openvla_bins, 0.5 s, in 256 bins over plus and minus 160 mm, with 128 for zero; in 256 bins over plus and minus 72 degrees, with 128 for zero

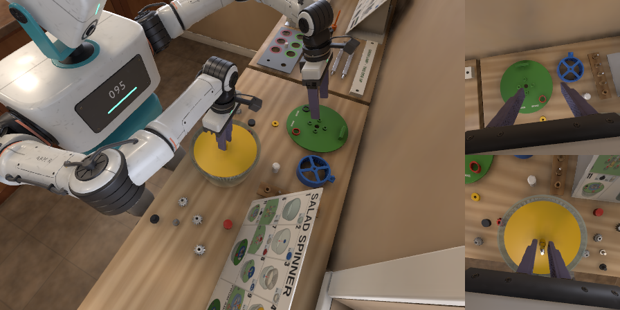R -23 -40 714, 1 51 86, -45 77 -45, 25. L 273 -158 721, 31 61 73, -45 77 -45, 86. Base. Camera 745, -1 -51 -86

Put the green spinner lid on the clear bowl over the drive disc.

127 112 100 128 128 128 50 156 136 147 128 128 128 172 128 128 128
